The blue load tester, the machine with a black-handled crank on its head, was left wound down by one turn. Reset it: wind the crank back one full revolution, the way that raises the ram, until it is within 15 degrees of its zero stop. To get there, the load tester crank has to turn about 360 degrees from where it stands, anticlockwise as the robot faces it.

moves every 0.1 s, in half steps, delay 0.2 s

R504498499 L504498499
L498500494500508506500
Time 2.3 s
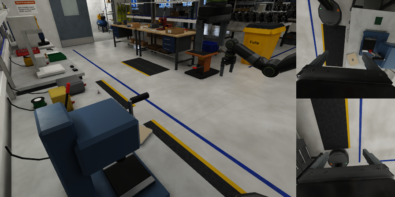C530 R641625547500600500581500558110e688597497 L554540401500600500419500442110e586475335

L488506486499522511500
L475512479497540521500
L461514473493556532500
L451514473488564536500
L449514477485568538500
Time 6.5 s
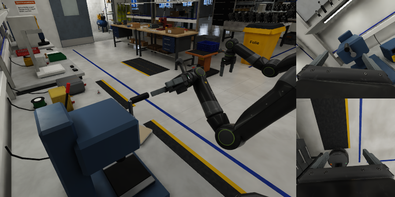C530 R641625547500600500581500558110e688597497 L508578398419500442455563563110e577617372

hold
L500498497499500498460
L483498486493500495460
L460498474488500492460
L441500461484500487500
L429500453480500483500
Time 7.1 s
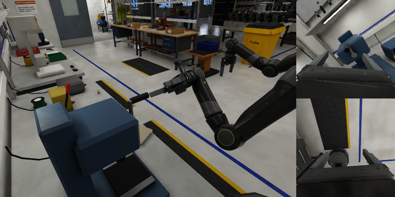C530 R641625547500600500581500558110e688597497 L505578396419500442457567560110e576616370

L432500453479500484460
L445498460483502489470
L467498473489502491500
L486496486495500494460
L496496495499500498460
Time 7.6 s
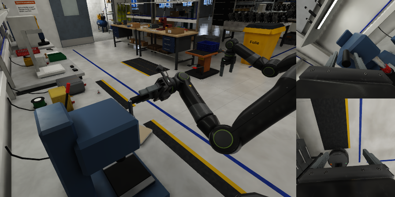C530 R641625547500600500581500558110e688597497 L487578384419500442467582547050e563604355

L499498498498500501464
L503492497498500501500
hold
hold
hold
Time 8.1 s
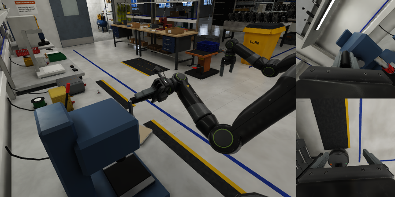C530 R641625547500600500581500558110e688597497 L486579384419500441467583545024e563604354

L508494491512502508500
L513494481524502516500
R506498498 L522498471537502526500
L527504461551502536500
L531514456561502545500
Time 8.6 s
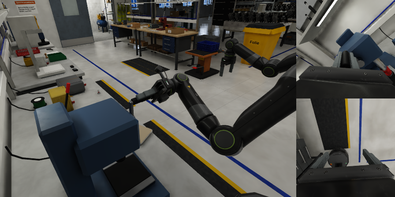C530 R641625547500600500581500558110e688597497 L488579381419500441461574554024e563604352

L532524455568502550500
L531536459571500550500
L527544464571500550500
L521554472572500552500
L516560479572500552500
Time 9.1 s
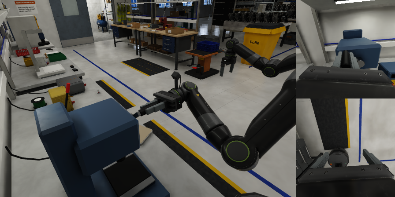C530 R642625547500600500581500558110e688597497 L495587370419500442442500581024e569604337

R500500500 L507564489571500550500
L502566499571500550500
L493564511571500550500
L485560520571500550500
L479554531574500550500
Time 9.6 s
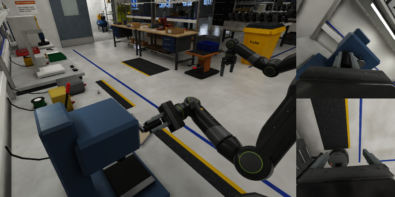C530 R642625547500600500581500558110e688597497 L497602368419500442461426555023e578612337

L473548539571500550500
L467536548571500550500
L464526554572500552500
R501500502 L460512558571500550500
L459500560571500550500
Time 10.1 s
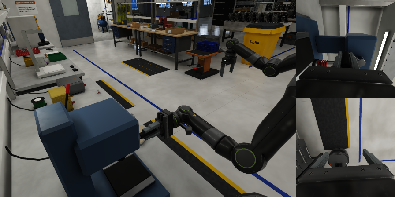C530 R641625547500600500581500558110e688597497 L491615376419500442506401491023e580618351

L461484556571500550500
L463472555571500550500
L466460552571500550500
L470450546571500550500
L475440539571500550500
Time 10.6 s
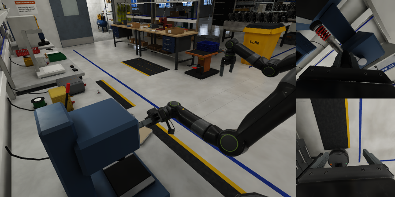C530 R641625547500600500581500558110e688597497 L481615390419500442547441434024e574615367

R506498498 L480432532572500552500
L487426522572500552500
L493424514569500551500
L500422503569500551500
L508422494571500553500
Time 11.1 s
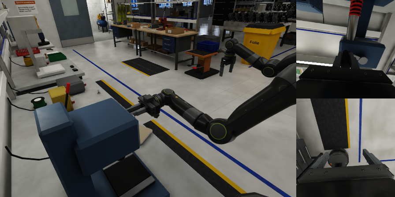C530 R641625547500600500581500558110e689597497 L476601398419501442557521420024e568610373

L514424483571498553500
L519428473569498551500
L527436464569498551500
L532444457571498550500
L532456455564498545500
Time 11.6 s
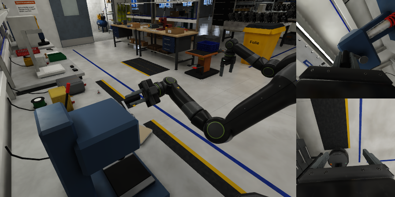C530 R641625547500600500581500558110e689598497 L478587395418501443533582454024e564607369

L532466455558498540500
L531476459550498534500
L527482464540498526500
L522488471530498520500
L518490477519498513500
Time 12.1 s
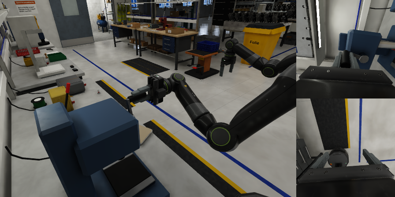C530 R641625547500600500581500558110e689598497 L485579386418500442493599510024e563604356

L513492484509498505500
hold
hold
L508492491499500498540
L511492491499500498540
L511492491499500498540
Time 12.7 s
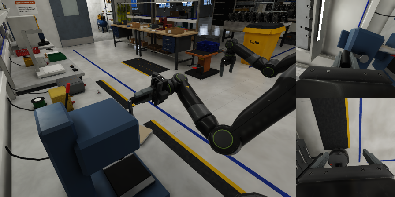C530 R641625547500600500581500558110e689598497 L486579384418500442486597519024e563604353

L512492493499500498540
L513492494499500498540
L517492499499500498540
L531492506499500498540
L548492520499500498540
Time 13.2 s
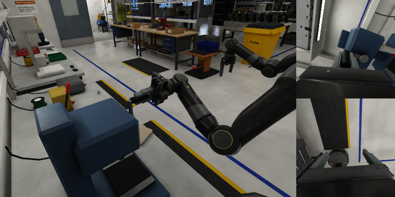C530 R641625547500600500581500558110e689598497 L486579384418500442486597520024e563604353

R506500500 L566496541499500498540
R503502503 L572498557499500498540
L571502560499500498540
R498498501 L568500550500500500540
R499496496 L558496532501498502532
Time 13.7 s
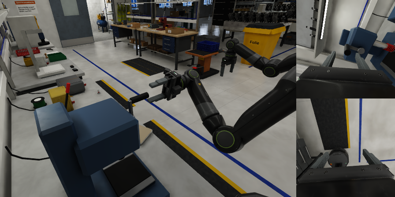C530 R642626547500600500581500558110e688597497 L503578395418500442487597519078e573614368

R503496495 L542496519
L523498509500500500500
hold
hold
hold
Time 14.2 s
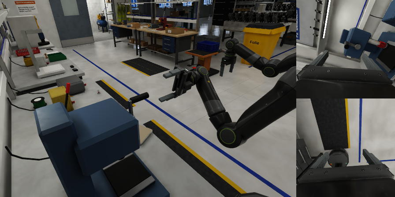C530 R642625547500600500581500558110e688597497 L512578401419501442487597519110e581619376

hold
hold
hold
hold
hold
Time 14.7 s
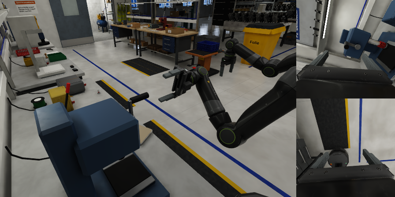C530 R641625547500600500581500558110e688597497 L512578401419501442487597519110e581619376

hold
hold
hold
hold
